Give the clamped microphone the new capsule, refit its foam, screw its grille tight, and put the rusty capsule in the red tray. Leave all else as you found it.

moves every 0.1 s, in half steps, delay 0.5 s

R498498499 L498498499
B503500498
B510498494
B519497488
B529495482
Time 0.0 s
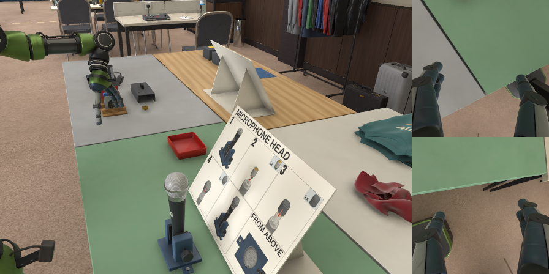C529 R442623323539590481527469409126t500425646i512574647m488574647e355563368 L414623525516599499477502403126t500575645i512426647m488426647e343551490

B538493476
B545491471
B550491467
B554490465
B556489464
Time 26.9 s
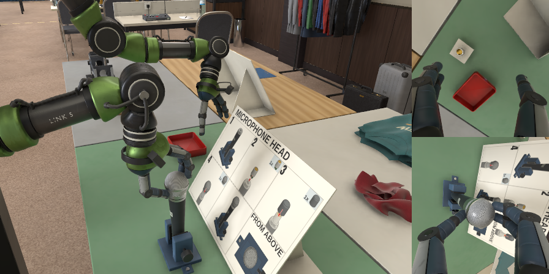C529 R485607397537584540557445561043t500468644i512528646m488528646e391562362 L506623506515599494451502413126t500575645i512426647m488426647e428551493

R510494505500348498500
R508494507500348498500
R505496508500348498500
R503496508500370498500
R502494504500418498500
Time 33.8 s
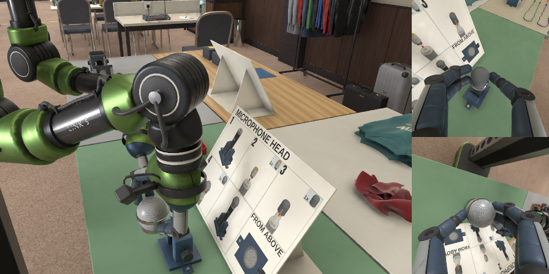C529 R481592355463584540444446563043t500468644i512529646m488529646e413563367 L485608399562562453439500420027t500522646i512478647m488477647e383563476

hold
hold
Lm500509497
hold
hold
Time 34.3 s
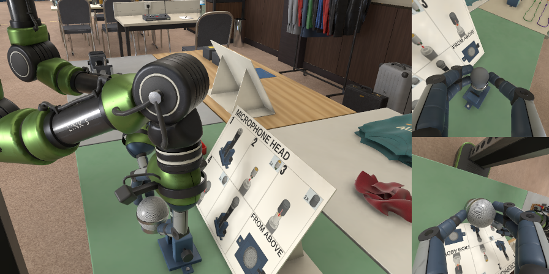C529 R481592355463584540444446563043t500468644i512529646m488529646e413563367 L485608399562562453439500420024t500520645i512479646m488478647e383563476

L496488502
L496476502
L496464502
L498460502
L498462502
L498466500
L498478500
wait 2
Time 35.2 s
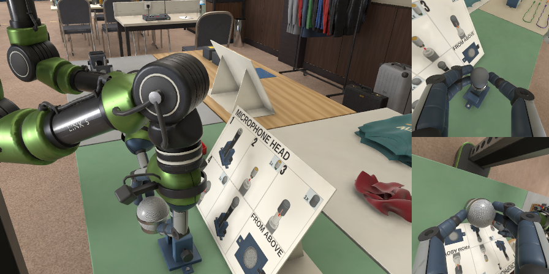C529 R481592355463584540444446563043t500468644i512529646m488529646e413563367 L485605399562562453439500420024t500520645i512479646m488478647e383563476

hold
hold
hold
hold
Rt500528491i500479493 L507498517500498500500
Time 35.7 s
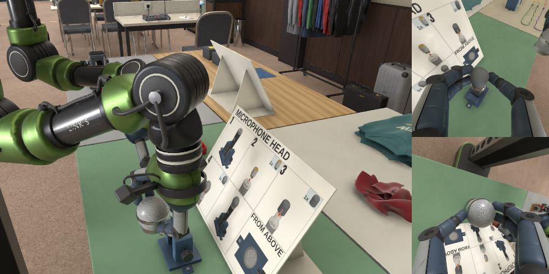C529 R481592355463584540444446563043t500468644i512529646m488529646e413563367 L485599399562562453439500420024t500520645i512479646m488478647e383563476

L517500535502496500500
L527510564502492500500
L530526583502488500500
L509556587502486500500
L484582581502484500500
L462602571504484500500
L455608567504484500500
L453610564504486500500
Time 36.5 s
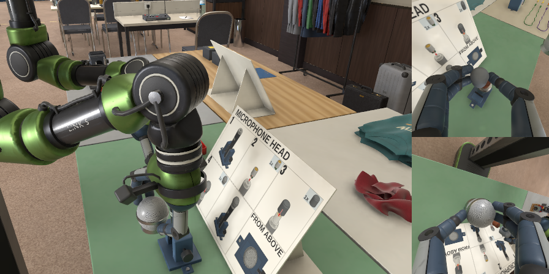C529 R481592355463584540444446563043t500468644i512528646m488529646e413563367 L488599404563563454441500419024t500520645i512479646m488478647e383563476

L453612564502486500500
L453612562502486500500
L455608561504484500500
L460596555504486500500
L464582543502490500500
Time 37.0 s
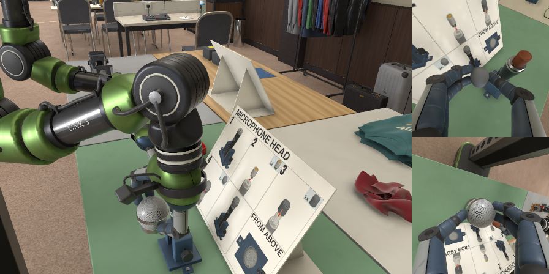C529 R481592355463584540444446563043t500468644i512528646m488529646e413563367 L486616420567564462450501413024t500520645i512479646m488479647e375563478

L478562528502494500500
L487548515
L495538508502498500500
L496534504t500494498i500505498m500507498
L498524502t500498500i500502500m500502500
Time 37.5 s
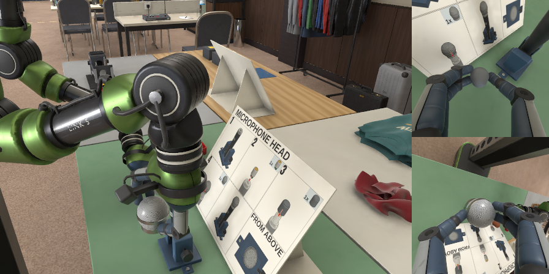C529 R481592355463584539444446563043t500468644i512528646m488529646e413563367 L477640434571564471459503409024t500520645i512479646m488479647e369562477

Lt500501500i500499500m500499500
Lt500502500i500498500m500498500
L496498500t500503500i500496500m500497500
Lt500504500i500495500m500496500
Lt500512500i500489500m500489500
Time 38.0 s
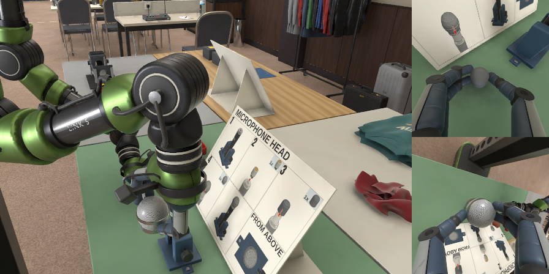C529 R481592355463584539444446563043t500468644i512528646m488529646e413563367 L474651438571565473462504408024t500520645i512479646m488479647e372563476

hold
Lm500493500
hold
hold
hold
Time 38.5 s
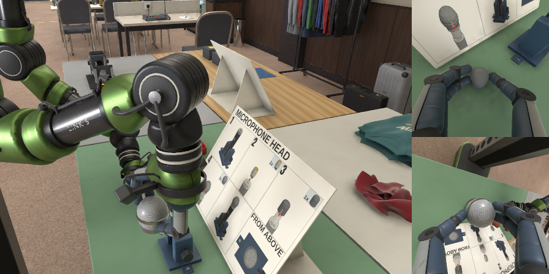C529 R481592355463584539444446563043t500468644i512528646m488529646e413563367 L474652438571565473462504408031t500524645i512476646m488475647e373563476

L488486503
L477470506
L467448507
L466432501500502500500
L481414480502506504500
L499404456501512508500
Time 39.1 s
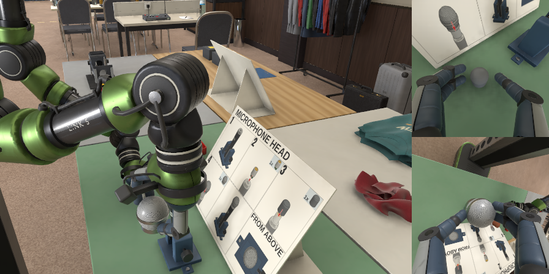C529 R481592355463584539444446563043t500468644i512528646m488529646e413563367 L474652438571565473462504408051t500535645i512466646m488466647e373563476

L517394437503514510500
L521392431503516512500
L524390428503516512500
L524390428503516512500t500499500i500501500m500501499
L524388428503516510500
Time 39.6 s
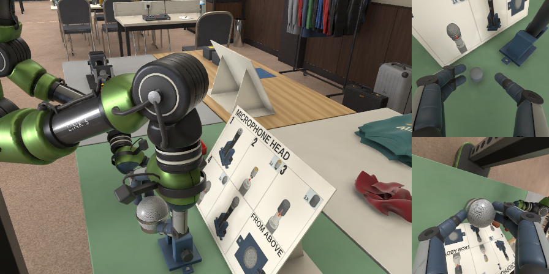C529 R481592355463584540444446563043t500468644i512528646m488529646e413563367 L469640437570566472460504408051t500535645i512466646m488466647e362561478

L522390427503516510500
L522402424503516512500
L524420422503514512500
L522450429503512510500
L516474445502510506500
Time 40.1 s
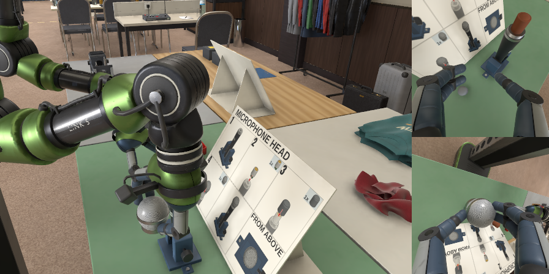C529 R481592355463584539444446563043t500468644i512528646m488529646e413563367 L473617422560573467450502414051t500534645i512467646m488467647e366561480

L509492467
hold
R496498502
L496500502500500500500
hold
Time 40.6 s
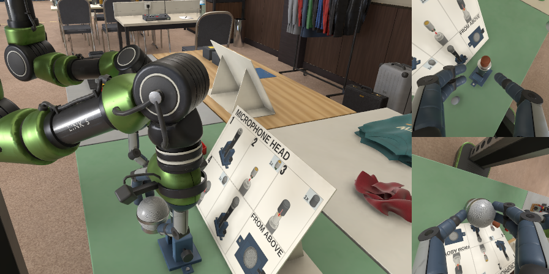C529 R481592355463584539444446563043t500468644i512528646m488529646e413563367 L478600406551578463441500419050t500534645i512467646m488468646e381563477

hold
hold
L506512494t500497500i500503500m500503500
L515524489i500502500m500501500
L521536484i500503500m500502500
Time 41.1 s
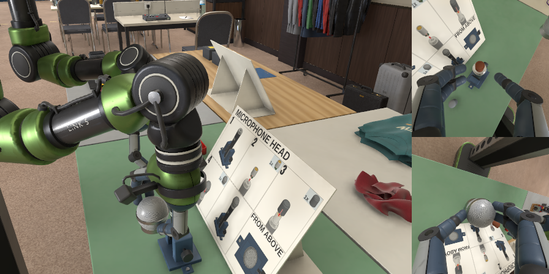C529 R481592355463584540444446563043t500468644i512528646m488529646e413563367 L479599403549579463440500420050t500534645i512467646m488468646e385563475

L523540484
L523538484t500495499i500504499m500504500
L519532485t500499500i500501500m500500501
L511520491t500496500i500503500m500502500
Lt500500501i500501501
Lt500498500i500502500m500503500
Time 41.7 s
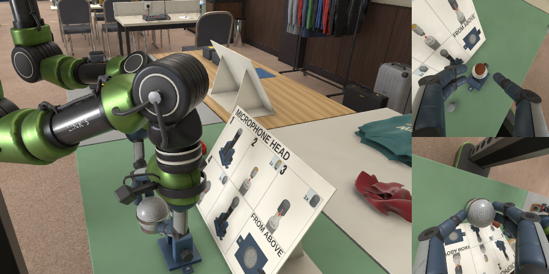C529 R481592355463584539444446563043t500468644i512528646m488529646e413563367 L482604401549579463440500420045t500531645i512469647m488469646e387563474

Lt500498500i500503500
Lt500489500i500511500m500511500
Lt500489500i500512500m500512500
Lt500488500i500512500m500512500
Lt500495500i500505500m500505500
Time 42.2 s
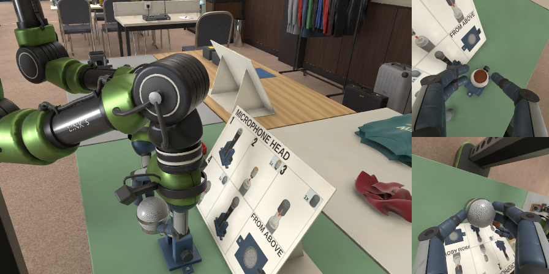C529 R481592355463584540444446563043t500468644i512528646m488529646e413563367 L485609399549579463440500420039t500528645i512472647m488471646e391563472

Lt500501500i500505500
Lt500497498i500502499m500502499
Lt500493497i500504498m500505498
Lt500489496i500504498m500506498
Lt500491497i500505498m500506498
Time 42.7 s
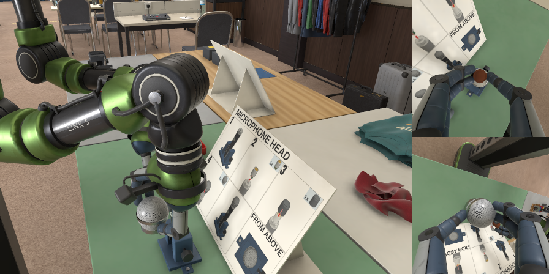C529 R481592355463584540444446563043t500468644i512528646m488529646e413563367 L485609399549579463440500420018t500518646i512484647m488483647e391563472

hold
Lm500507498
hold
hold
L498488502
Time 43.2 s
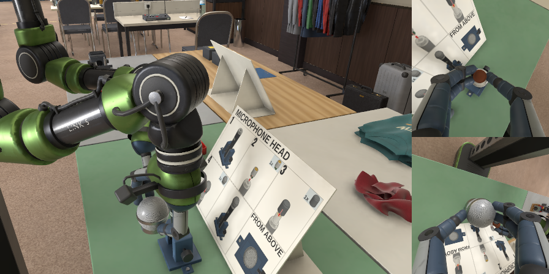C529 R481592355463584540444446563043t500468644i512528646m488529646e413563367 L485609399549579463440500420016t500517645i512485646m488483647e391563472

L498476502
L496464504
L492462505
L477468516
L464476525
L460484529
L464490525
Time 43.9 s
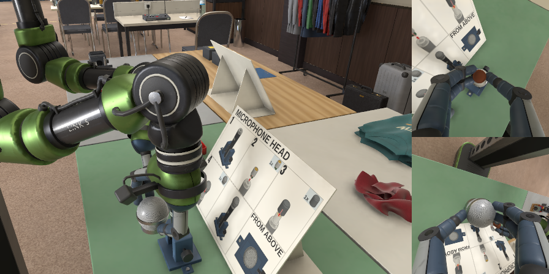C529 R481592355463584540444446563043t500468644i512528646m488529646e413563367 L485608399549579463440500420016t500517645i512485646m488483647e391563472

L477494516
hold
hold
hold
hold
